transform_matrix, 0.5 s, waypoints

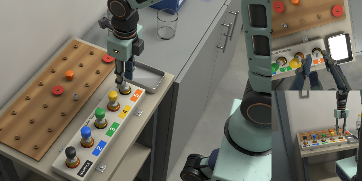R 420 -55 87, 1 0 -100, -13 -99 0, 36. Camera 115 690 961, 22 -62 -76, -94 -35 1
matrix: 0.992 -0.126 0.012 0.420 -0.126 -0.992 -0.003 -0.055 0.013 0.001 -1.000 0.087; gripper: 0.036

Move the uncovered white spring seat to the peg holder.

matrix: 0.992 -0.126 0.011 0.420 -0.126 -0.992 -0.003 -0.054 0.012 0.001 -1.000 0.066
